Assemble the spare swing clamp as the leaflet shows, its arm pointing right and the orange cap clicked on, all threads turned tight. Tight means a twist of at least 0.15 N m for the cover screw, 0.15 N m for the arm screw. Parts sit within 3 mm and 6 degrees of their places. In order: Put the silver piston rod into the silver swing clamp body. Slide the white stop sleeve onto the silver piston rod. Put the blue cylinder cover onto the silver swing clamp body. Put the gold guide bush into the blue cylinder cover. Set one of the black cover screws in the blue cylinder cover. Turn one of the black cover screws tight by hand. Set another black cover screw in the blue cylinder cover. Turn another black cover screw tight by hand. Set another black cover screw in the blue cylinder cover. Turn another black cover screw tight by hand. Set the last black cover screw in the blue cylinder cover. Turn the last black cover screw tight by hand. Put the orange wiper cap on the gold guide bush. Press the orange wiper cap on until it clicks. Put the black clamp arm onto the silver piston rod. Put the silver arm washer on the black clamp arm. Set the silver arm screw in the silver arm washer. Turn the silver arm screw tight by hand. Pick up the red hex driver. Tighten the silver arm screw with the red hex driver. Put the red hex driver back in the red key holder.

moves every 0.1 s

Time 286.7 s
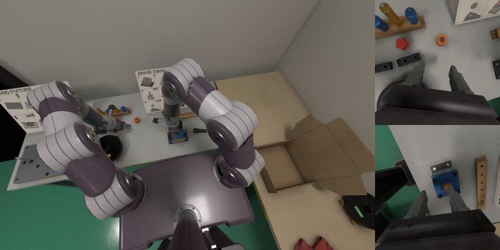C563 R485690337499600502493498600052e502567318 L405698354510592537597500474060e412578312

R546481514504518504500 L515520543502505500500
R551489516505520504500 L514520544503505499500
R550494516505520504500e539493504 L512518540503504500500
R549494515504520504500 L511516535502504500500
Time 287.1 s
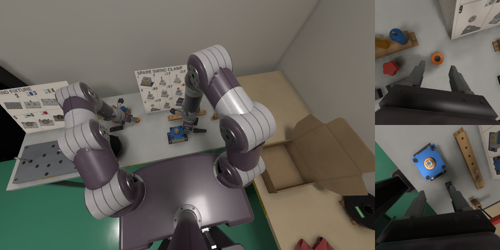C563 R506683343494599511524491597060e517559319 L411706373514591539594500467060e416589322

R550494515504519505500 L509511525
R553493517504520507500 L505505517502502500500
R556495517503520509500e543491536 L503503509
R555495518502521509500e550499505
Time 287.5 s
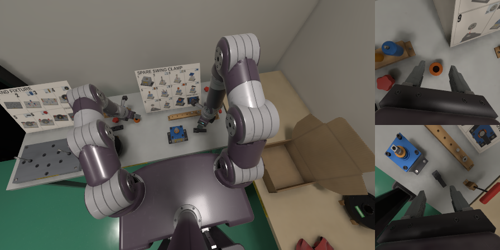C563 R528681350489598518551490585060e533557326 L413710379515591539593500464060e418596326

R553494519504521507500
R553493515504521507500
R552491516503520508500
R552495518502520508500
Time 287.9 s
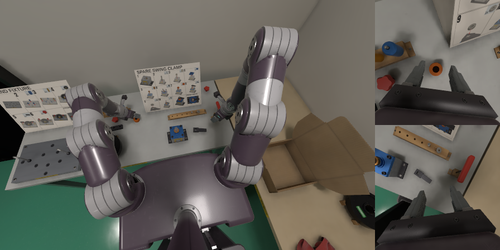C563 R549677357484595527574494567060e553554329 L413708380515591540594500465060e418594326

R548501518502518507500e544505514
R542506515502517507500e538511509
R529510508501512506500e527515506
R514512503500506504500e515516506
